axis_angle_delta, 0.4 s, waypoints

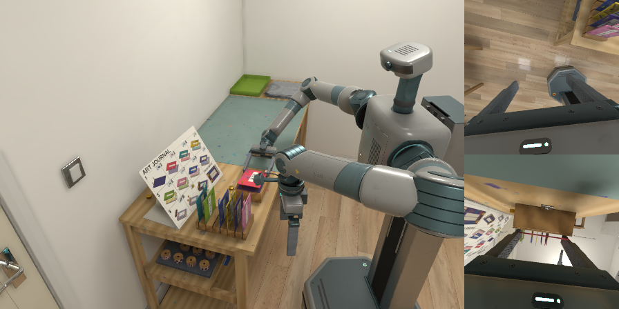R 520 -301 69, 34 91 -22, -94 35 0, 107. L 473 310 289, 0 0 -100, 0 -100 0, 128. Base. Camera 612 986 1013, 1 -84 -55, -100 1 -4

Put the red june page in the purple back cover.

right position: 0.0 0.1 0.1; rotation: -0.93 0.36 0.07 3.7; gripper: 9.5
left position: 0.0 0.0 0.0; rotation: -0.73 -0.68 -0.05 0.1
base: 0.0 0.0 0.0
